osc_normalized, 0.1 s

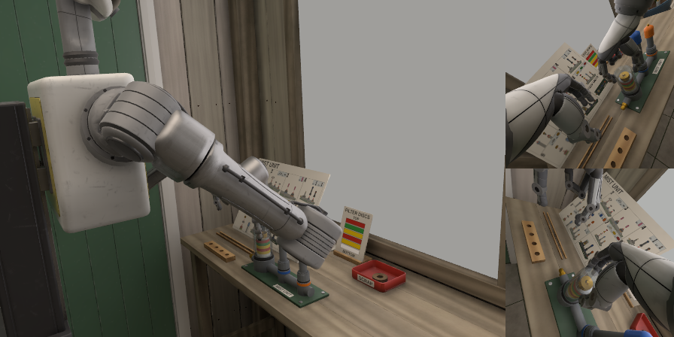R 519 114 129, -1 0 -100, 78 62 -1, 50, tips 13 17 134, 26 84 135, 7 83 135, -11 46 60. L 498 266 182, 5 -3 -100, -87 50 -5, 59, tips 12 -13 134, 26 -88 135, 7 -88 136, -11 -44 71. Base. Camera -111 -901 585, 50 84 -21, 85 -53 -7

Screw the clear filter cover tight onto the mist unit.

[0.001, 0.000, -0.003, 0.003, -0.006, -0.351, 0.31, 0.000, 0.000, 0.000, 0.000, 0.000, 0.000, 0.000, 0.000, 0.000, 0.000, 0.000, 0.000, 0.000, 0.002, -0.001, 0.000, 0.000, 0.000, -0.14, 0.000, 0.000, 0.000, 0.000, 0.000, 0.000, 0.000, 0.000, 0.000, 0.000, 0.000, 0.000, 0.000, 0.000, 0.000]
